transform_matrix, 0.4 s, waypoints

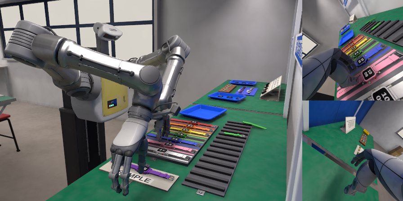R 554 -513 109, 0 0 -100, 0 -100 0, 77, tips 11 4 134, 26 98 136, 7 98 136, -11 43 71. L 425 -75 35, -2 13 -99, -2 -99 -13, 29, tips 15 -28 134, 25 -73 136, 7 -73 135, -11 -45 65. Base. Camera 851 -956 444, -47 85 -24, 88 48 -1
right matrix: 1.000 -0.003 -0.001 0.554 -0.003 -1.000 0.001 -0.513 -0.001 -0.001 -1.000 0.109; gripper: 0.077; thumb: 0.011 0.004 0.134; index: 0.026 0.098 0.136; middle: 0.007 0.098 0.136; ring: -0.011 0.043 0.071
left matrix: 0.999 -0.023 -0.024 0.425 -0.020 -0.991 0.132 -0.075 -0.026 -0.132 -0.991 0.035; gripper: 0.029; thumb: 0.015 -0.028 0.134; index: 0.025 -0.073 0.136; middle: 0.007 -0.073 0.135; ring: -0.011 -0.045 0.065
base: 0.000 0.000 0.000

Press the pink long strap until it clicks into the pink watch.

right matrix: 1.000 -0.003 -0.002 0.554 -0.003 -1.000 0.001 -0.513 -0.002 -0.001 -1.000 0.109; gripper: 0.078; thumb: 0.012 0.005 0.134; ring: -0.011 0.044 0.071
left matrix: 1.000 -0.019 0.002 0.435 -0.019 -0.985 0.174 -0.070 -0.001 -0.174 -0.985 0.020; gripper: 0.028; thumb: 0.015 -0.027 0.134; ring: -0.011 -0.044 0.071
